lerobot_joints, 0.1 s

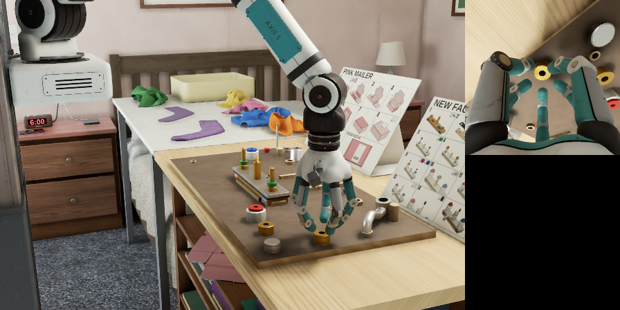R joints 43 61 81 0 38 -130, 503 -417 59, 0 0 -100, 6 100 0, 41, tips 0 -32 146, 25 -8 145, 16 21 145, -15 22 145, -25 -8 145. Torso joints 836. Base. Camera 5 -1262 457, 34 90 -26, 93 -36 -2
{"j1.pos": 43.4, "j2.pos": 60.7, "j3.pos": 81.1, "j4.pos": 0.3, "j5.pos": 38.1, "j6.pos": -130.0, "grip.pos": 26, "thumb_x.pos": 0.0, "thumb_y.pos": -32.5, "thumb_z.pos": 145.7, "index_x.pos": 25.0, "index_y.pos": -8.1, "index_z.pos": 145.1, "middle_x.pos": 15.7, "middle_y.pos": 21.2, "middle_z.pos": 145.1, "ring_x.pos": -15.1, "ring_y.pos": 21.6, "ring_z.pos": 145.0, "little_x.pos": -25.3, "little_y.pos": -8.3, "little_z.pos": 144.9, "t1.pos": 836.2, "forward.pos": 0.0, "left.pos": 0.0, "turn_left.pos": 0.0}

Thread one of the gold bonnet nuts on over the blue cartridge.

{"j1.pos": 43.4, "j2.pos": 60.8, "j3.pos": 81.1, "j4.pos": 0.3, "j5.pos": 38.1, "j6.pos": -130.0, "grip.pos": 16, "thumb_x.pos": 0.0, "thumb_y.pos": -22.5, "thumb_z.pos": 141.7, "index_x.pos": 12.0, "index_y.pos": -4.1, "index_z.pos": 139.1, "middle_x.pos": 7.7, "middle_y.pos": 10.2, "middle_z.pos": 139.1, "ring_x.pos": -7.1, "ring_y.pos": 9.6, "ring_z.pos": 139.0, "little_x.pos": -12.3, "little_y.pos": -4.3, "little_z.pos": 138.9, "t1.pos": 836.3, "forward.pos": 0.0, "left.pos": 0.0, "turn_left.pos": 0.0}
